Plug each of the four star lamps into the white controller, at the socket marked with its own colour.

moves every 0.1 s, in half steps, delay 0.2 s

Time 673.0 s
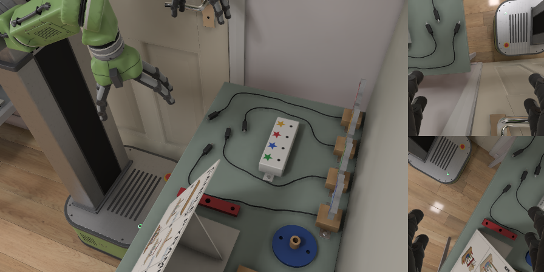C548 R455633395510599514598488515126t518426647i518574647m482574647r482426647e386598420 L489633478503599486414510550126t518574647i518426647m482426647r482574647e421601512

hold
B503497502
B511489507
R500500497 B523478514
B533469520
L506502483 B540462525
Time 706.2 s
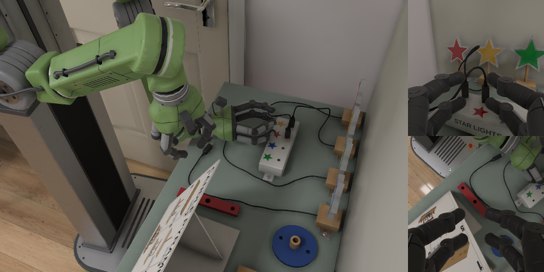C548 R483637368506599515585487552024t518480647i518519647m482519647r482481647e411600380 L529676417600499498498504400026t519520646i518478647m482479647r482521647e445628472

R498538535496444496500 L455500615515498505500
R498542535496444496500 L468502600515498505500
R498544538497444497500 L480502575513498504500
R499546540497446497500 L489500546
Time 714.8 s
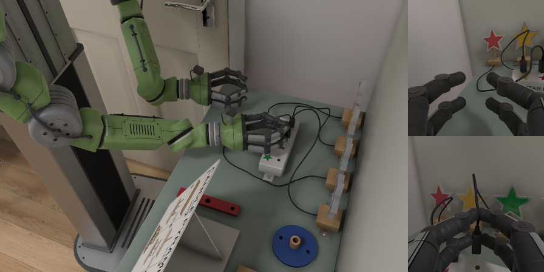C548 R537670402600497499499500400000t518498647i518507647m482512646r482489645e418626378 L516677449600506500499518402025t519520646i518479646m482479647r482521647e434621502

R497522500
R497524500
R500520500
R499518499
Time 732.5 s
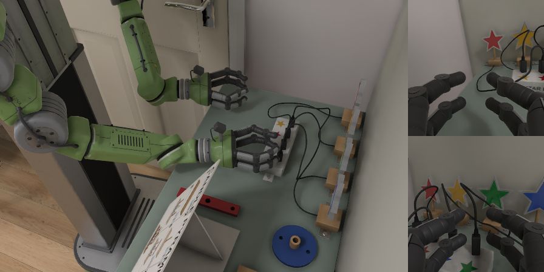C548 R529674392600496496496496400025t518479647i518521647m482521646r482479646e411627376 L516677449600506500499518402025t519520646i518479646m482479647r482521647e434621503

hold
hold
hold
R489482503499522504500t500497500i500503500m500502500r500497500
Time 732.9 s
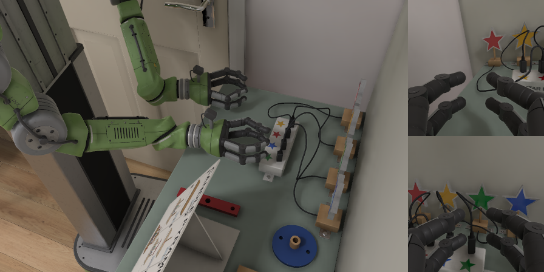C548 R525670393598496480480493402025t518479647i518521647m482521646r482479646e410626374 L516677449600506500499518402025t519520646i518479646m482479647r482521647e434621503

R479466507497544514500t500491500i500508500m500508500r500492500
R477462508498548527500t500486500i500513500m500513500r500486500
R480462505504542535500t500484500i500517500m500517500r500483500
R486462503509530544500t500483500i500518500m500518500r500482500e511470509 Le500502500
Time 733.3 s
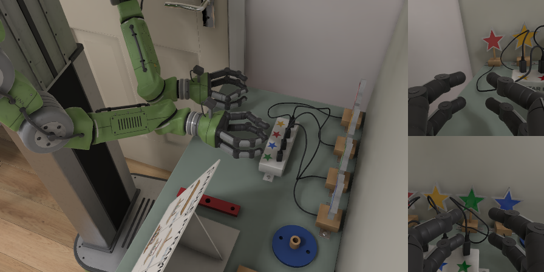C548 R522666393592502462462490408036t518474647i518525647m482525647r482475646e413625374 L516676449600506500499518402025t519520646i518479646m482479647r482521647e434621503

R492462500515518550500t500483500i500519500m500519500r500482500
R496464496519504551500t500483500i500519500m500519500r500482500
R497468494522492548500t500483500i500518500m500518500r500481500
R499472493523480544500t500484500i500518500m500518500r500481500
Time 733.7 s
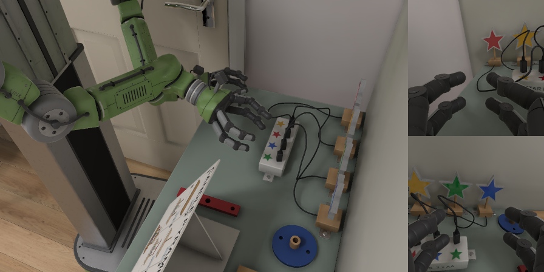C548 R519658393577538448452481414085t518449647i518550647m482550647r482450647e415619376 L516677449600506500499518402025t519520646i518479646m482479647r482521647e434622503

R499478493526472539500t500482499i500518499m500518499r500482499
R500482494525464532500t500489499
R500486497524458524500t500494500r500494500
R500490497521460516500t500498500
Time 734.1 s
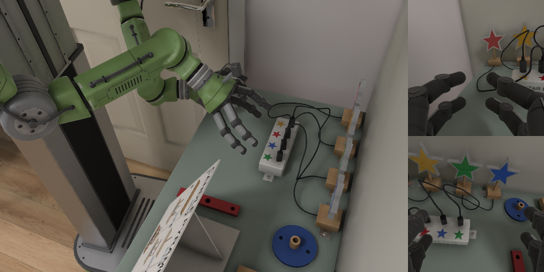C548 R519655392570564468470485406126t518429647i518571647m482571647r482429646e410614373 L516677449600506500499518402025t519520646i518479646m482479647r482521647e434622503

R500492497517466509500
R499494499511478503500
R499498499506488500500
R500498500
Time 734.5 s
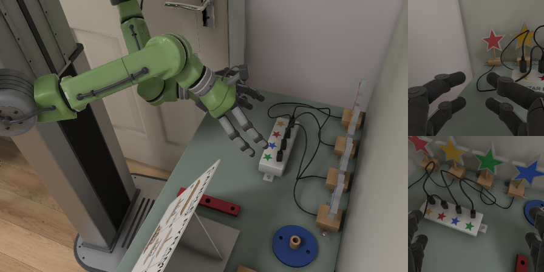C548 R519653393568573495497496400126t518426646i518574646m482574646r482426647e403611374 L516677449600506500499518402025t519520646i518479646m482479647r482521647e434622503

hold
hold
hold
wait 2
R497502500
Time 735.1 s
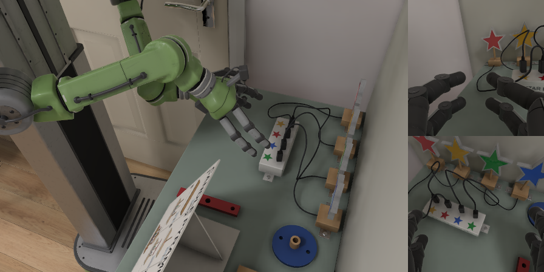C548 R519652393568573498501497400126t518426646i518574646m482574646r482426647e402611374 L516677449600506500499518402025t519520646i518479646m482479647r482521647e434622503

hold
hold
hold
hold
hold
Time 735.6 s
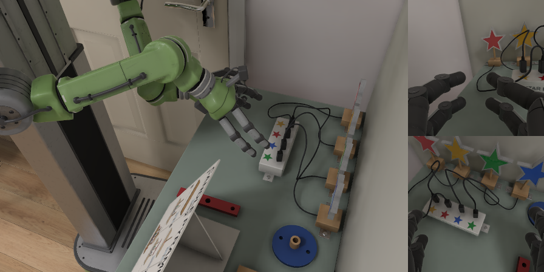C548 R519653393568573498500497400126t518426646i518574646m482574646r482426647e402611374 L516677449600506500499518402025t519520646i518479646m482479647r482521647e434622503

hold
hold
hold
hold
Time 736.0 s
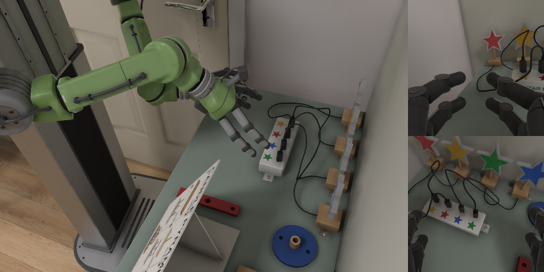C548 R519653393568573498500497400126t518426646i518574646m482574646r482426647e402611374 L516677449600506500499518402025t519520646i518479646m482479647r482521647e434622503

hold
hold
hold
hold
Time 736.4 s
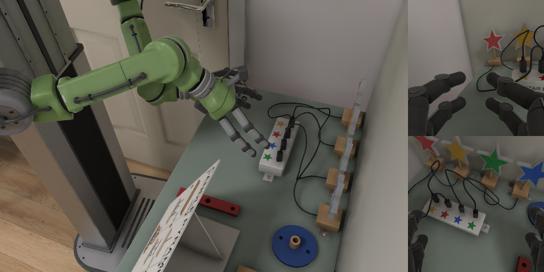C548 R519653393568573498500497400126t518426646i518574646m482574646r482426647e402611374 L516677449600506500499518402025t519520646i518479646m482479647r482521647e434622503

done
